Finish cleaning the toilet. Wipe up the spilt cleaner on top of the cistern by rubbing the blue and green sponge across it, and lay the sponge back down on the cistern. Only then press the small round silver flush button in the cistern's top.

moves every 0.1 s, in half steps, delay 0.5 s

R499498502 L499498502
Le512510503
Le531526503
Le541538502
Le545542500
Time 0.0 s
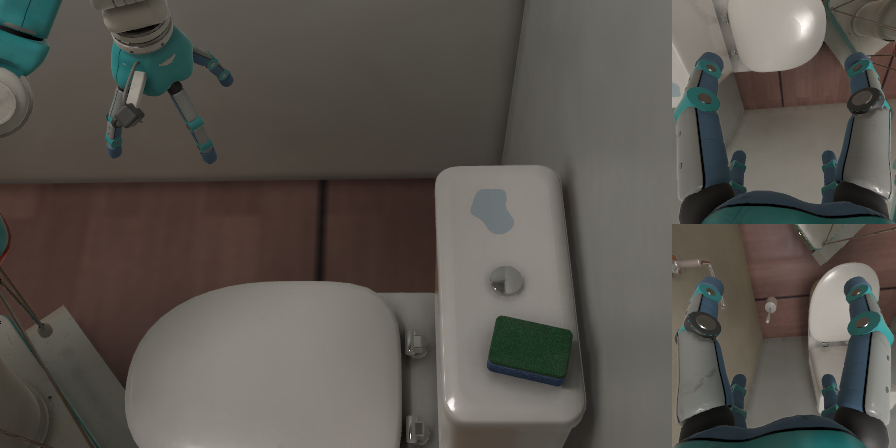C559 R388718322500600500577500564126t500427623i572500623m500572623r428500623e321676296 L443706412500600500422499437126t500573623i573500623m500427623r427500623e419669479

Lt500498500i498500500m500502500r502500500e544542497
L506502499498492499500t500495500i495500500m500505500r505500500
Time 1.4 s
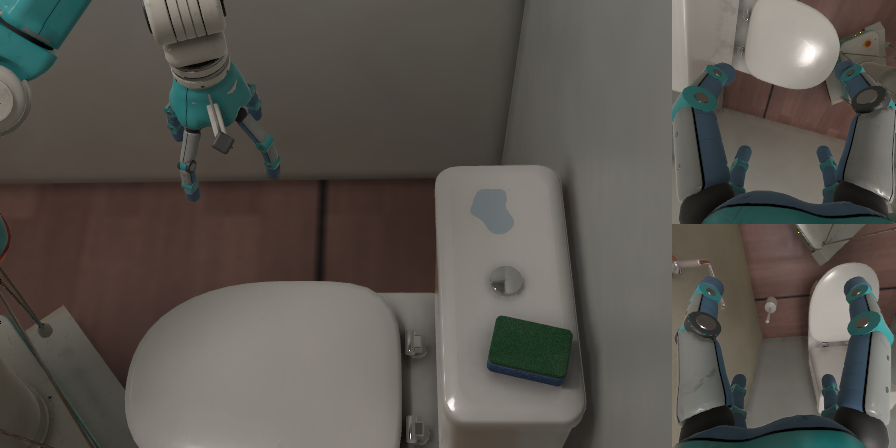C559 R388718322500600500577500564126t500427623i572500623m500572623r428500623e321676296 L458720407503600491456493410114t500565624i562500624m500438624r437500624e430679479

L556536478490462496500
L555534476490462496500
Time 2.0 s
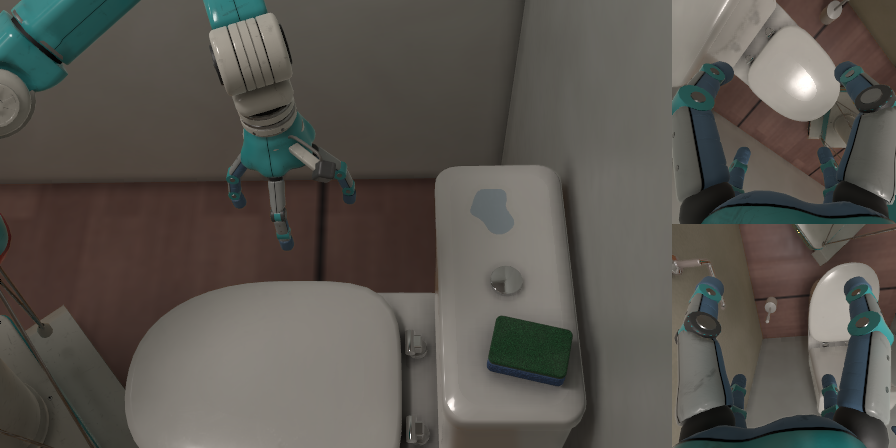C559 R388718322500600500577500564126t500427623i572500623m500572623r428500623e321676296 L476734400511598485496485401114t500564623i564500623m500436623r436500623e441691475

L556532474492462497500
L557530472492462497500
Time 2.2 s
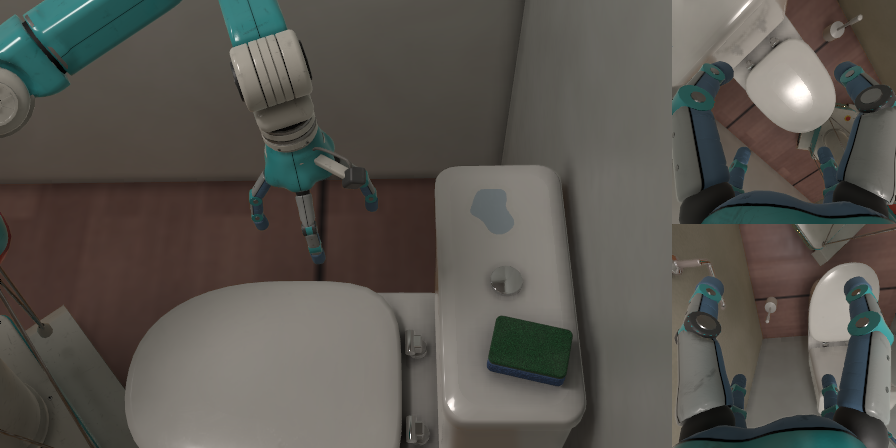C559 R388718322500600500577500564126t500427623i572500623m500572623r428500623e321676296 L480737398513598483507482402114t500564623i564500623m500436623r436500623e447701472

L559528471492462497500
L559528471490464496500
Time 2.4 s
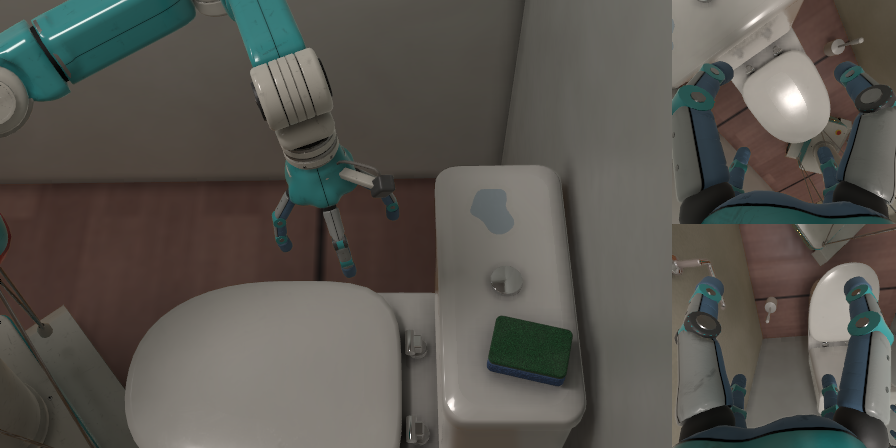C559 R388718322500600500577500564126t500427623i572500623m500572623r428500623e321676296 L488742394517597483523479405114t500564623i564500623m500436623r436500623e450707469

L559528471490464496500
L557528472491462499500
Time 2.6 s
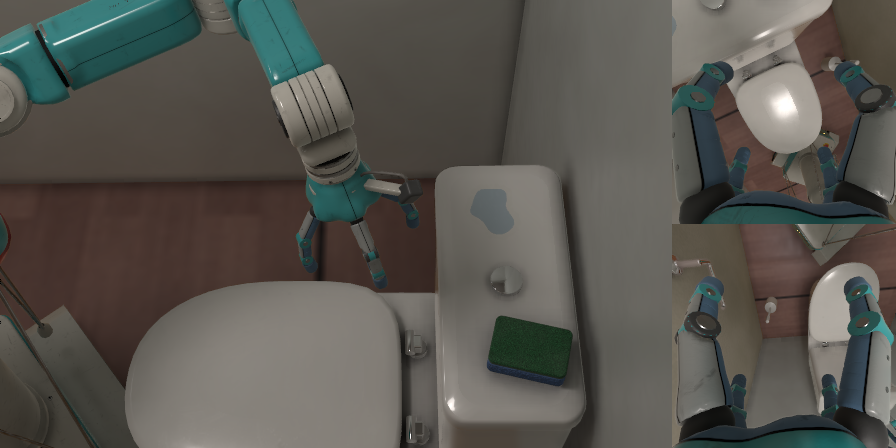C559 R388718322500600500577500564126t500427623i572500623m500572623r428500623e321676296 L495746391520596482536476410114t500564623i564500623m500436623r436500623e453712465

L559526471491462499500
L560524469490462496500
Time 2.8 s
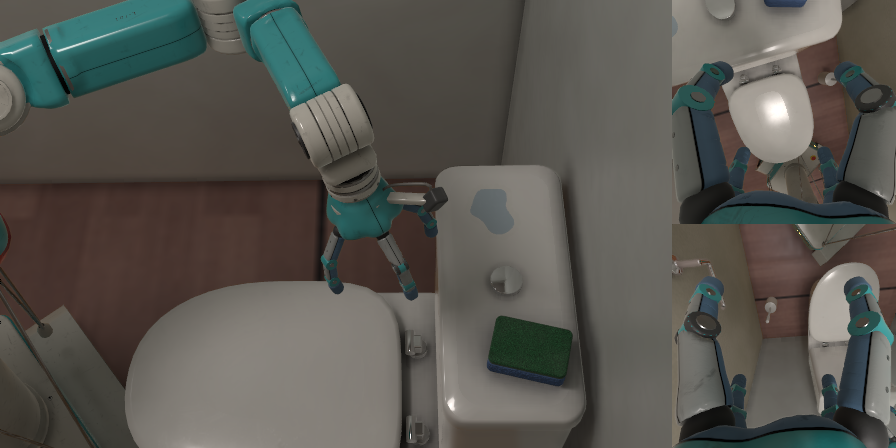C559 R388718322500600500577500564126t500427623i572500623m500572623r428500623e321676296 L499749389522596482546474415114t500564623i564500623m500436623r436500623e455716461

L558524468490462496500
L555522468492462497500
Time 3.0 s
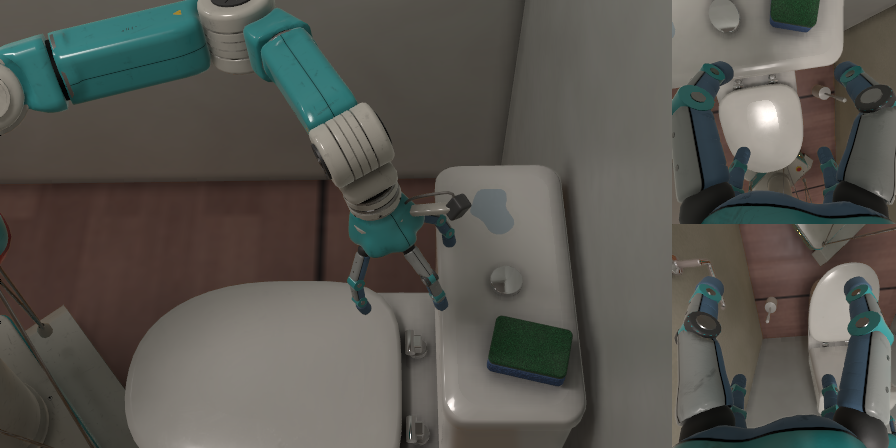C559 R388718322500600500577500564126t500427623i572500623m500572623r428500623e321676296 L507753385526595483559470425114t500564623i564500623m500436623r436500623e457720455

L550518472492462497500
L540514478492468497500
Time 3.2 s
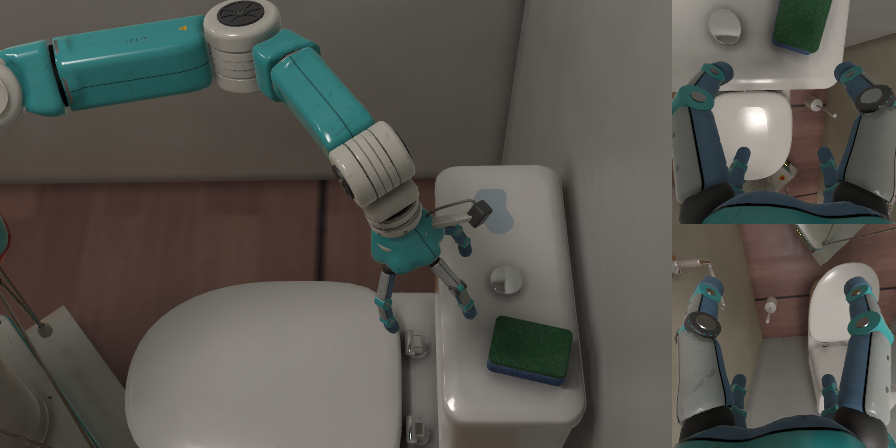C559 R388718322500600500577500564126t500427623i572500623m500572623r428500623e321676296 L514756381529594484569468435114t500564623i564500623m500436623r436500623e458723450

L528510485494472499500
L517504492496482500500
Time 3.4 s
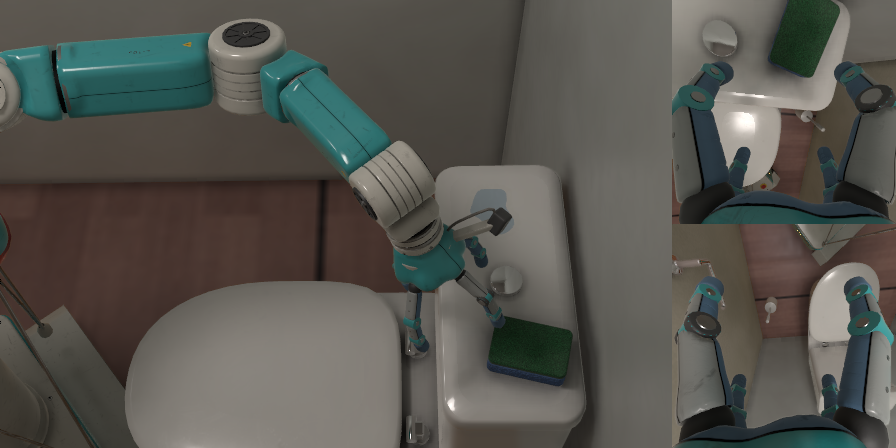C559 R388718322500600500577500564126t500427623i572500623m500572623r428500623e321676296 L520759378532594485577465447114t500564623i564500623m500436623r436500623e459725443

hold
hold
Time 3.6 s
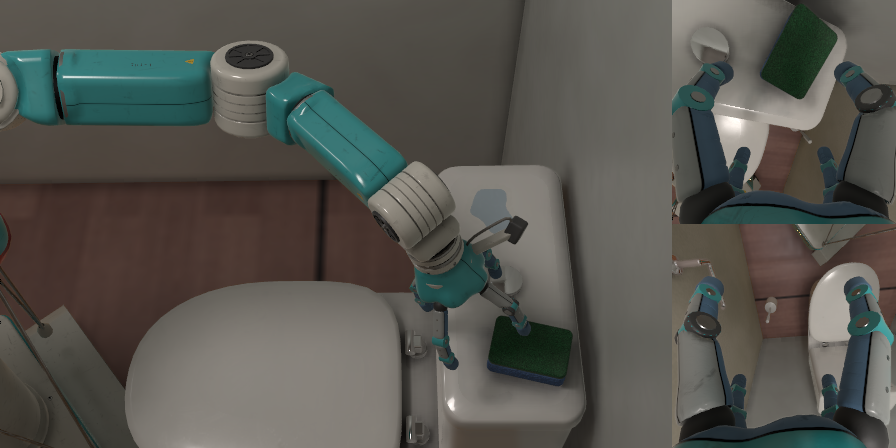C559 R388718322500600500577500564126t500427623i572500623m500572623r428500623e321676296 L526762375534593487584464459114t500564623i564500623m500436623r436500623e460726436

L499496502499500497500
hold
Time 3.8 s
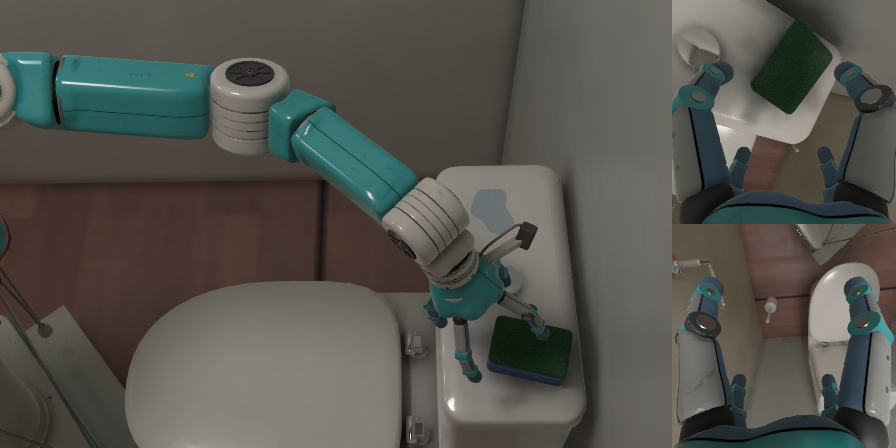C559 R388718322500600500577500564126t500427623i572500623m500572623r428500623e321676296 L530764372536593489588462470114t500564623i564500623m500436623r436500623e460727430

hold
hold
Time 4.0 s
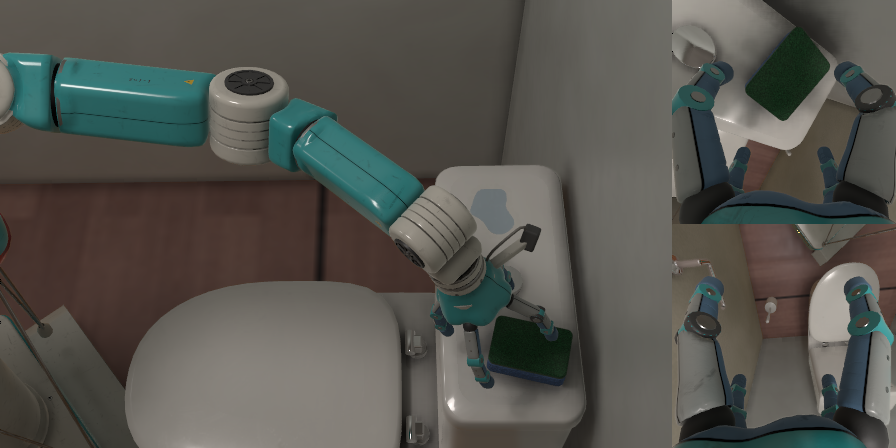C559 R388718322500600500577500564126t500427623i572500623m500572623r428500623e321676296 L532764372537592490589462475114t500564623i564500623m500436623r436500623e460727426

hold
hold
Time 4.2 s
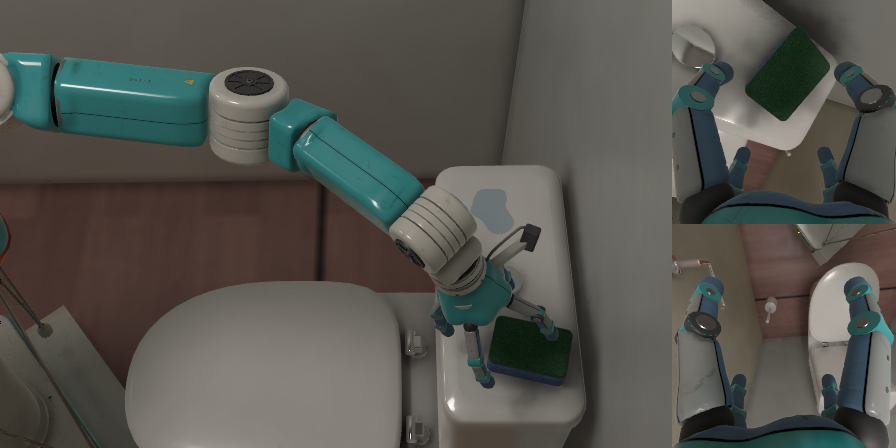C559 R388718322500600500577500564126t500427623i572500623m500572623r428500623e321676296 L532764372537592490589461475114t500564623i564500623m500436623r436500623e460727426

L499494502
hold
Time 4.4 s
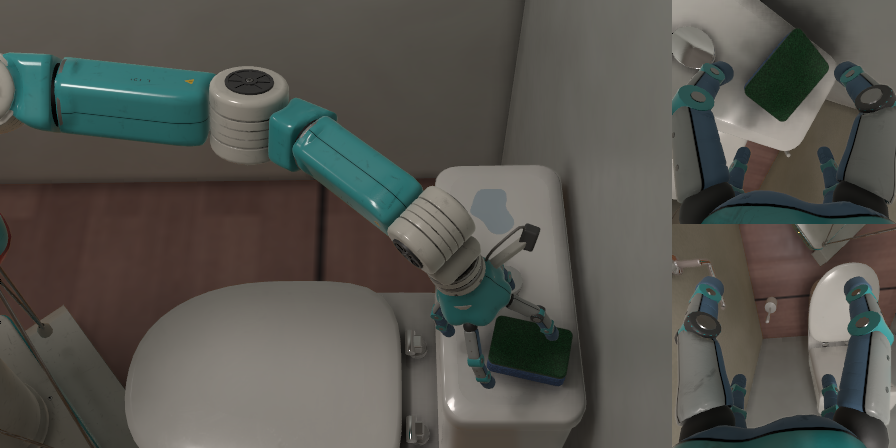C559 R388718322500600500577500564126t500427623i572500623m500572623r428500623e321676296 L532764372538592490589461476114t500564623i564500623m500436623r436500623e460727426

hold
hold
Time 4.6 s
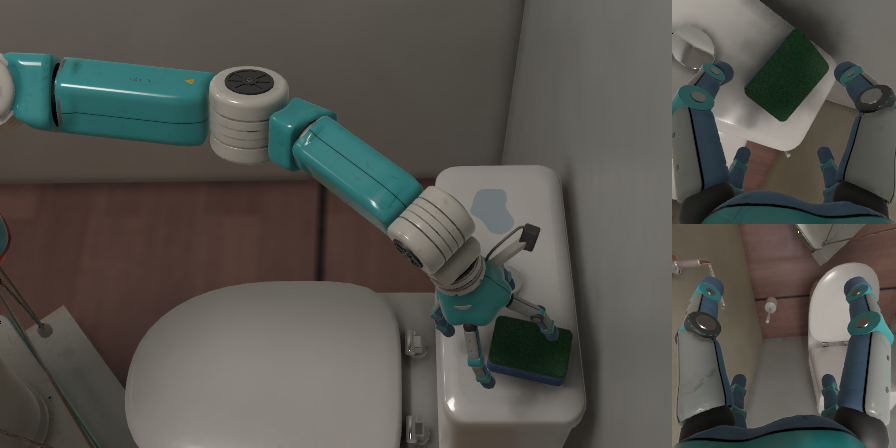C559 R388718322500600500577500564126t500427623i572500623m500572623r428500623e321676296 L532764372538592490589461476114t500564623i564500623m500436623r436500623e460727426

Lt500491500i490500501m500510501r509500501
Li489500501m500516502
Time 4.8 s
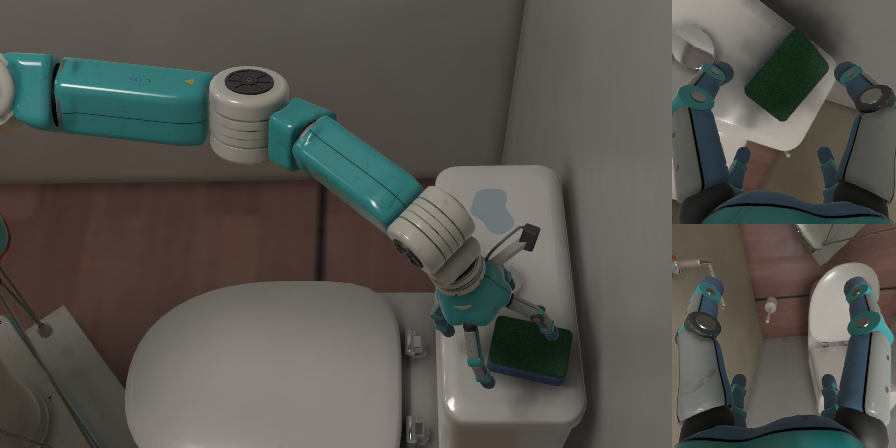C559 R388718322500600500577500564126t500427623i572500623m500572623r428500623e321676296 L532764372538592490589461476114t500564623i564500623m500436623r436500623e460727426

Li490500501m500516502r509500501
Lt500497500i492500500m500516501r507500500
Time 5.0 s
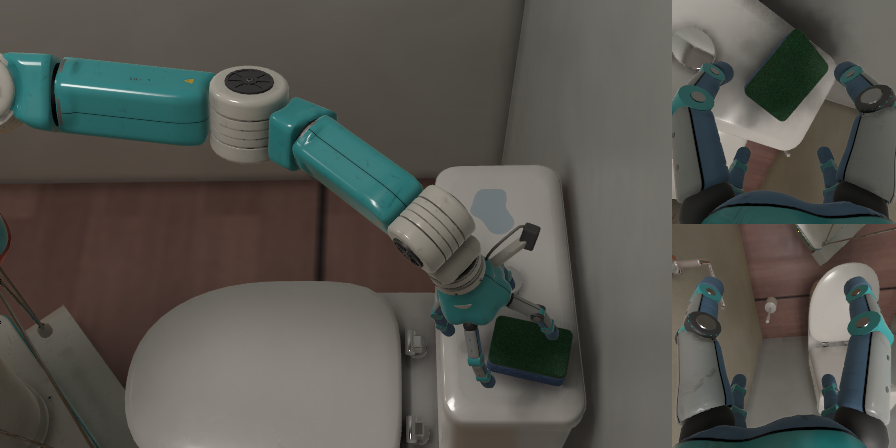C559 R388718322500600500577500564126t500427623i572500623m500572623r428500623e321676296 L532764372538592490589461476114t500564623i564500623m500436623r436500623e460727426

Lm500516499r506500499
Lm500516498
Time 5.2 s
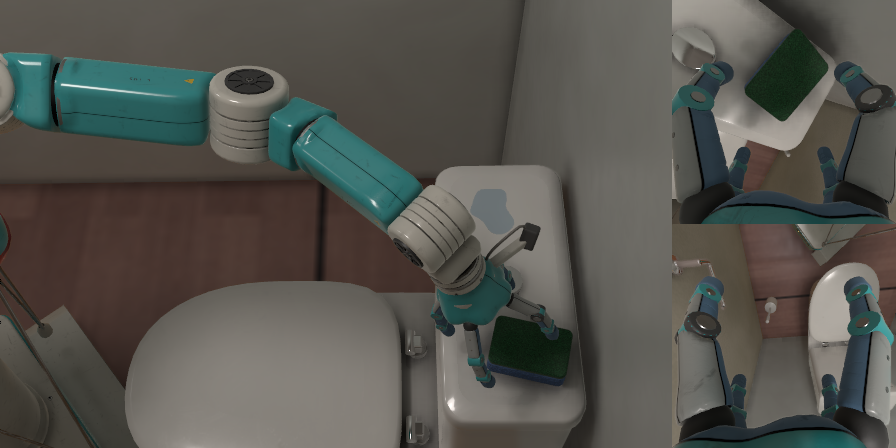C559 R388718322500600500577500564126t500427623i572500623m500572623r428500623e321676296 L532764372538592490589461476114t500564623i564500623m500436623r436500623e460727426

Lm500514498
Lm500510499
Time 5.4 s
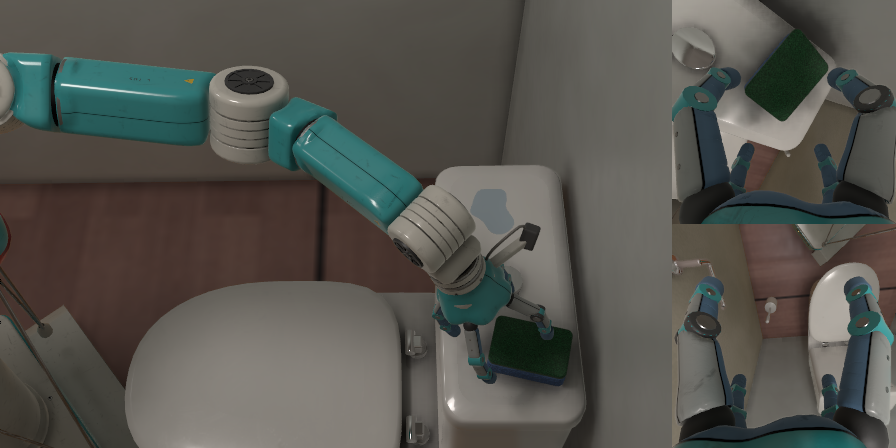C559 R388718322500600500577500564126t500427623i572500623m500572623r428500623e321676296 L532764372538592490589461476101t500557623i557500624m500443624r442500624e460727426

hold
hold
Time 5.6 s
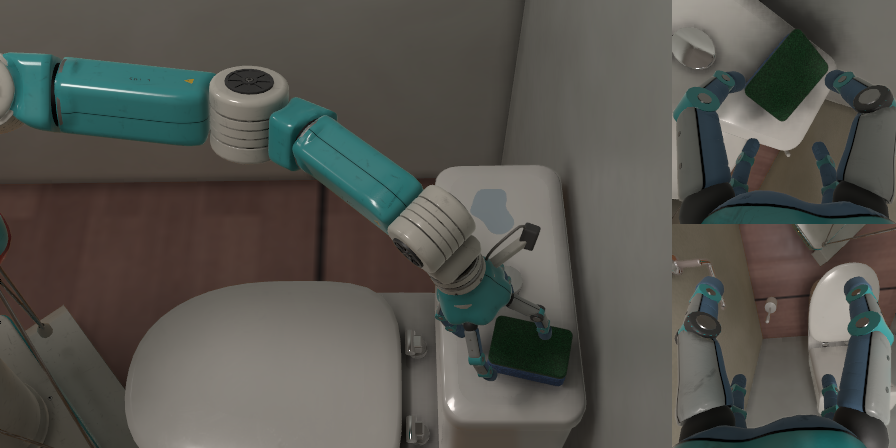C559 R388718322500600500577500564126t500427623i572500623m500572623r428500623e321676296 L532764372538592490589461476087t500555623i552500624m500455625r447500624e460727426

hold
L498512511
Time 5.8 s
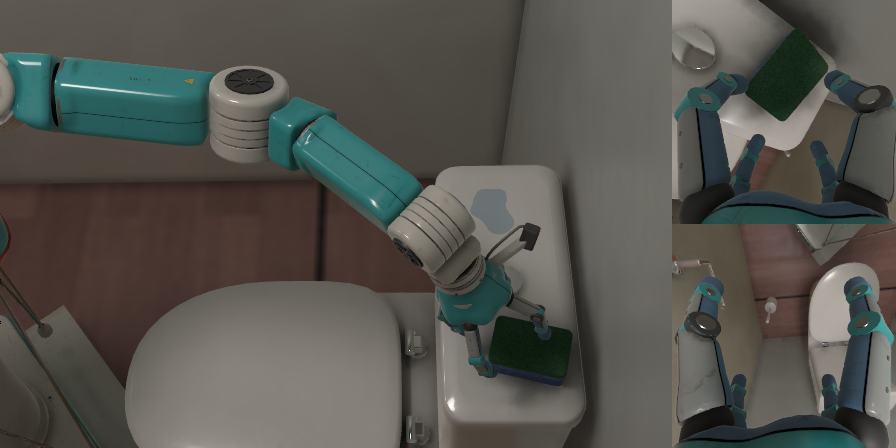C559 R388718322500600500577500564126t500427623i572500623m500572623r428500623e321676296 L532764372538592490589461476077t500555623i550500624m500464623r450500623e460727426

L498530518
L505544515
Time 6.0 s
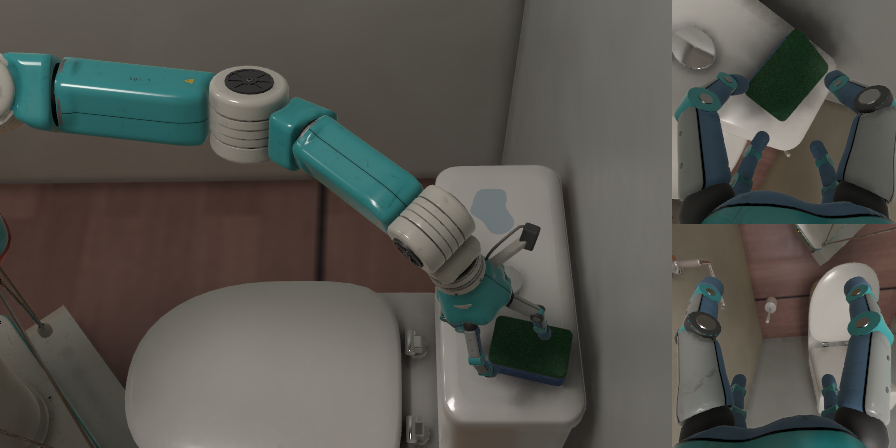C559 R388718322500600500577500564126t500427623i572500623m500572623r428500623e321676296 L532764372538592490589461476072t500555623i550500624m500469623r450500623e460727426

L513548506
L512540500
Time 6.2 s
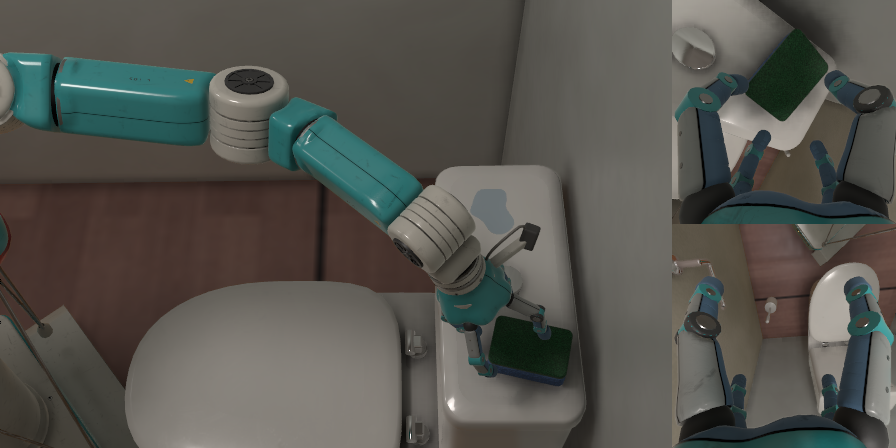C559 R388718322500600500577500564126t500427623i572500623m500572623r428500623e321676296 L532764372538592490589461476070t500555623i550500624m500472623r450500623e460727426

L509526501
hold
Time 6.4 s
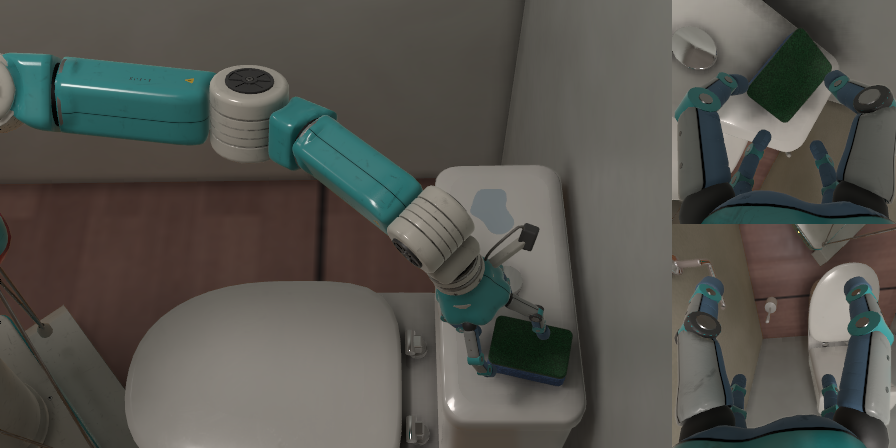C559 R388718322500600500577500564126t500427623i572500623m500572623r428500623e321676296 L532766373538592490589461475069t500555623i550500624m500472623r450500623e460727427

L500500500
hold
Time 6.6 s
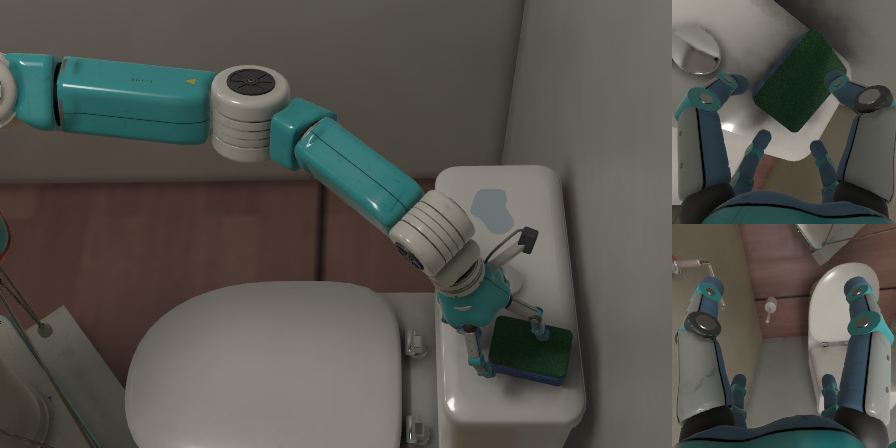C559 R388718322500600500577500564126t500427623i572500623m500572623r428500623e321676296 L533771374538592490589461476069t500555623i550500624m500472623r450500623e459729429

hold
Lt500490500i492500500m500503500r509500500
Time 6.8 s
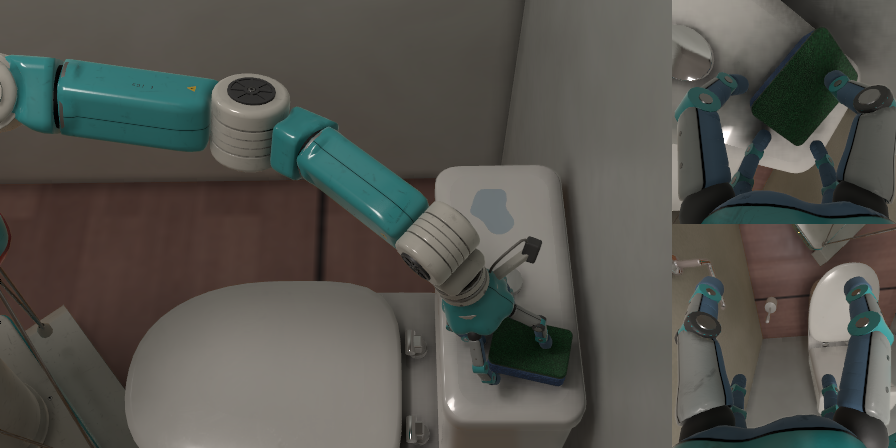C559 R388718322500600500577500564126t500427623i572500623m500572623r428500623e321676296 L534776374538592490589461475069t500555623i550500624m500472623r450500623e459731427

Li489500500r511500500
Li489500500r510500500
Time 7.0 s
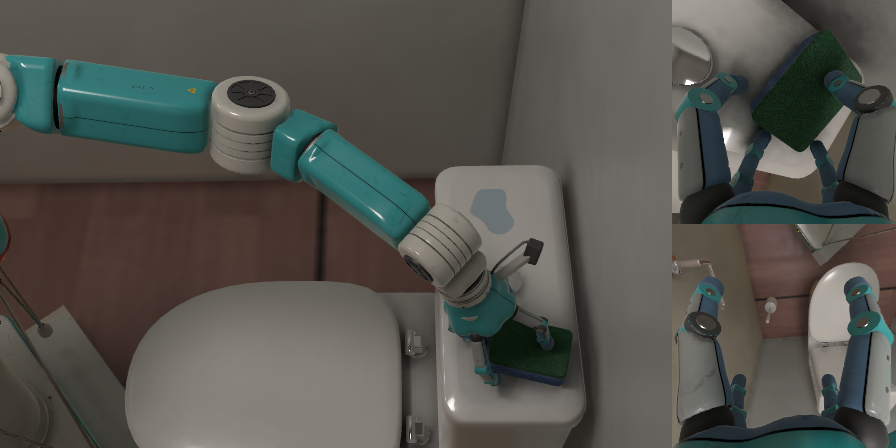C559 R388718322500600500577500564126t500427623i572500623m500572623r428500623e321676296 L535776374538592490589461476069t500555623i550500624m500472623r450500623e459732427

Li491500500r509500500
Li491500500r508500500
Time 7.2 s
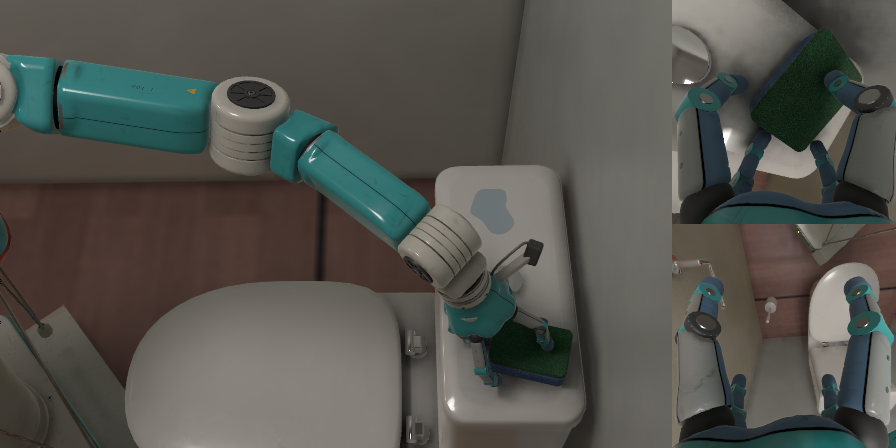C559 R388718322500600500577500564126t500427623i572500623m500572623r428500623e321676296 L535777374538592490589461476069t500555623i550500624m500472623r450500623e459732426

Li491500500r508500500
Li491500499r508500500
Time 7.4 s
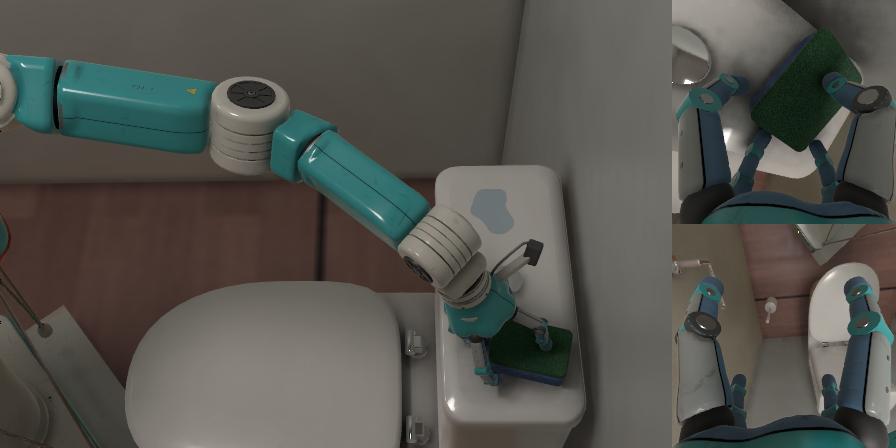C559 R388718322500600500577500564126t500427623i572500623m500572623r428500623e321676296 L535777374538592490589461475064t500550623i547500624m500473623r454500623e459732426

Li491500499r509500499
hold
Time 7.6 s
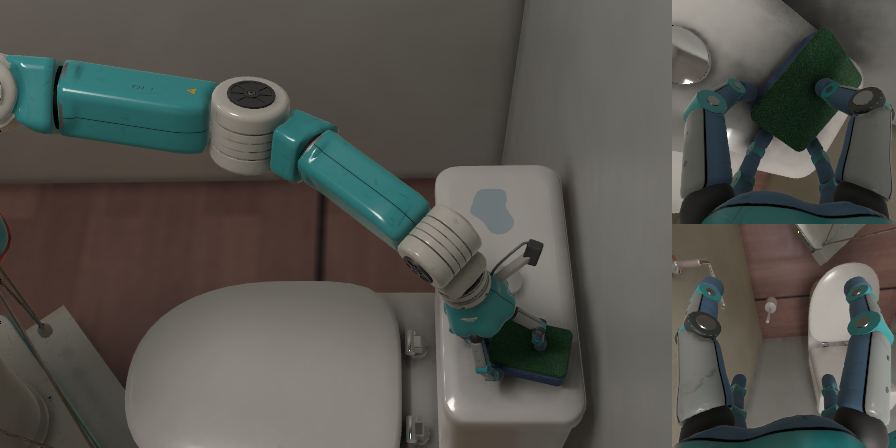C559 R388718322500600500577500564126t500427623i572500623m500572623r428500623e321676296 L535777374538592490589461475057t500545623i540500624m500475623r460500623e459732426

Lr508500499
hold
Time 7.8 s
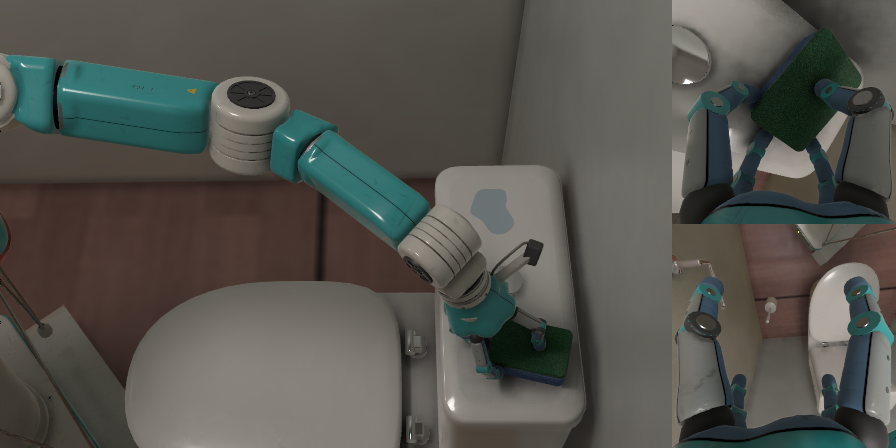C559 R388718322500600500577500564126t500427623i572500623m500572623r428500623e321676296 L535777374538592490589461475057t500545623i537500624m500475623r462500624e459732426

hold
L500482504
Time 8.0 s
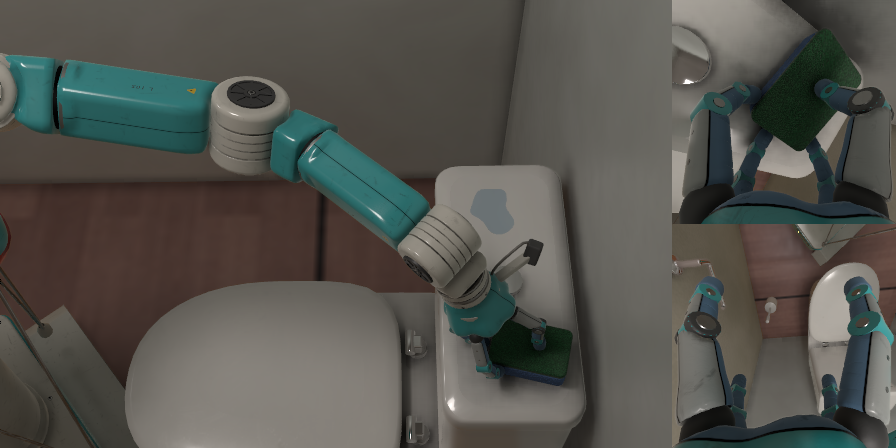C559 R388718322500600500577500564126t500427623i572500623m500572623r428500623e321676296 L535776374538592490589461476057t500545623i536500624m500475623r463500624e459732426

L499468513
L496456533500504500500
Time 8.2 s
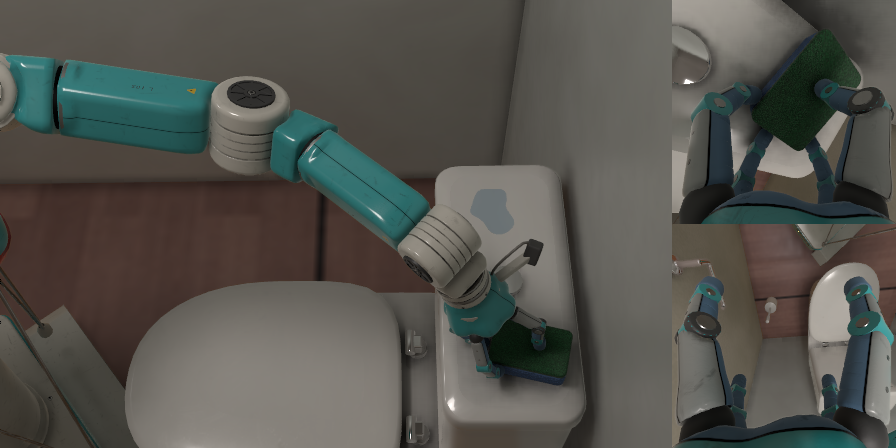C559 R388718322500600500577500564126t500427623i572500623m500572623r428500623e321676296 L535776374538592490589461476057t500545623i536500624m500475623r463500624e459732426

L494454555500510500500
R499496502 L491462582500514500500
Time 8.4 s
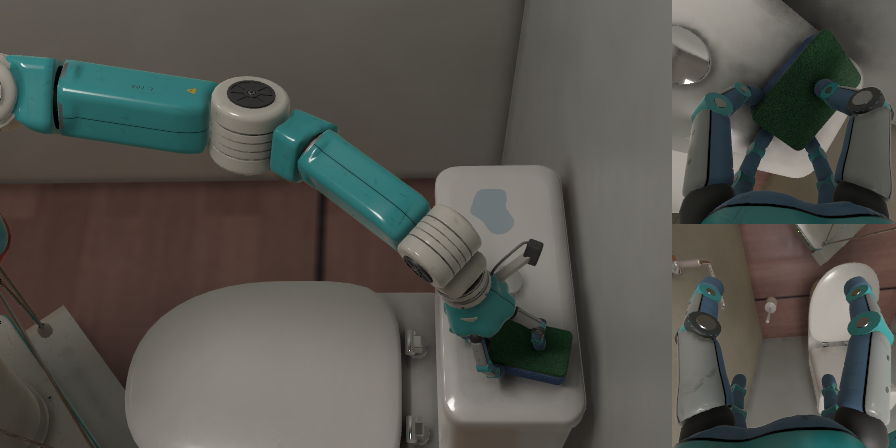C559 R388718322500600500577500564126t500427623i572500623m500572623r428500623e321676296 L535776374538592490589461476057t500545623i536500624m500475623r464500624e459732426

L488472601500516500500
L488482610500518500500
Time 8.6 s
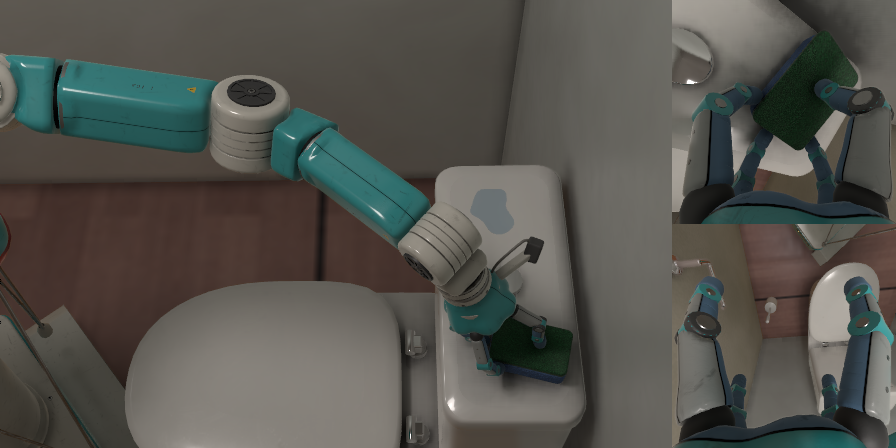C559 R388718322499600500577500564126t500427623i572500623m500572623r428500623e321676296 L535775374538592490589461475057t500545623i535500624m500475623r464500624e459731427

L488490610500518500500
L489498609500518500500e473478592
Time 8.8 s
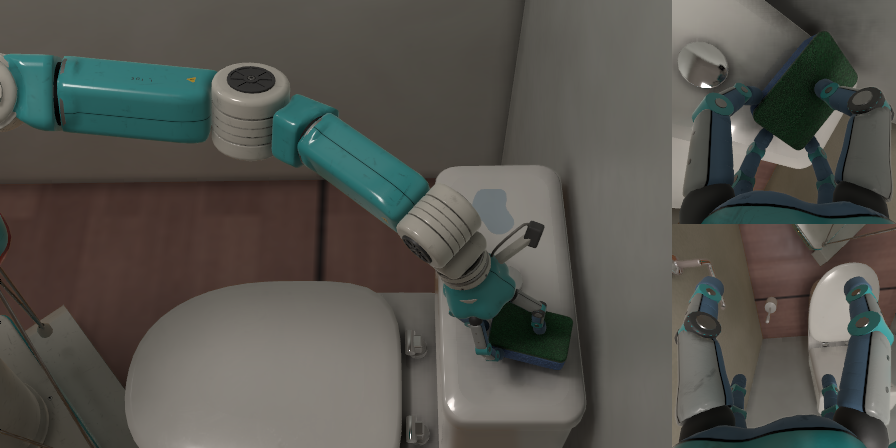C559 R388718322500600500577500564126t500427623i572500623m500572623r428500623e321676296 L534770378538592489588461474057t500545623i535500624m500475623r464500624e459730430

L490504607500518500500e470476582
L490514602500518500500e465474575
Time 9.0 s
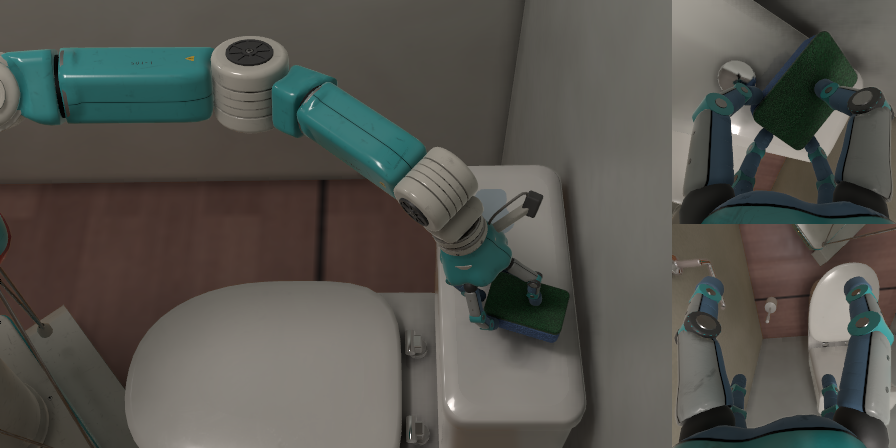C559 R388718322500600500577500564126t500427623i572500623m500572623r428500623e321676296 L534767385537592488587461470057t500545623i535500624m500475623r464500624e459728439

L490524595500516500500e469478561
L490536572502514501500
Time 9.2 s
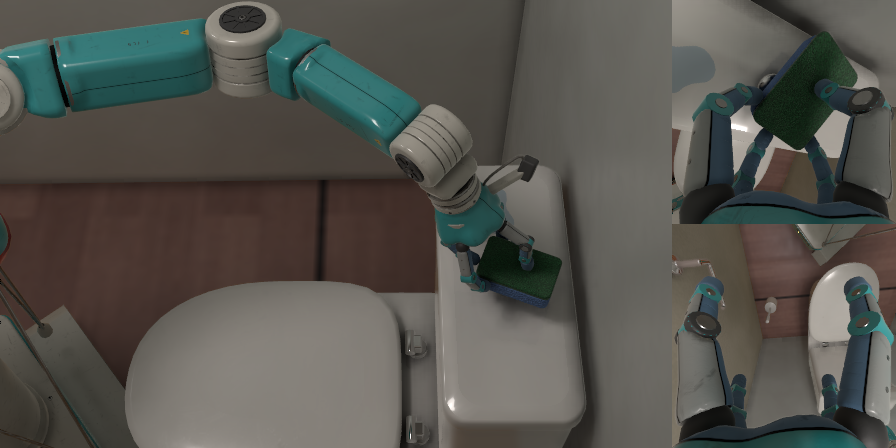C559 R388718322500600500577500564126t500427623i572500623m500572623r428500623e321676296 L532766400536592485584461463057t500545623i535500624m500475623r465500624e458726451

L496540547502512501500
L498534525
